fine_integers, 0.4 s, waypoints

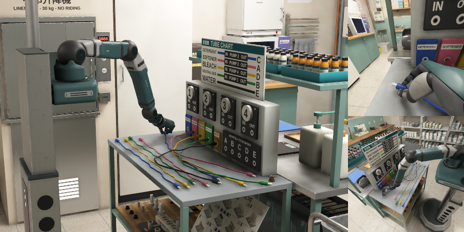R 630 378 24, 12 67 -73, 97 -22 -5, 4, tips 16 33 124, 16 59 125, 7 45 62. Camera -388 -2023 707, 40 89 -22, 91 -41 0
62954,37840,2410,-20035,-15674,-7380,375,1580,3344,12381,1590,5889,12522,664,4550,6243

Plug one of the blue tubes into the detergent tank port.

64305,36125,4348,-20828,-9743,-7308,0,1636,4510,11984,1777,4729,12106,662,4550,6229
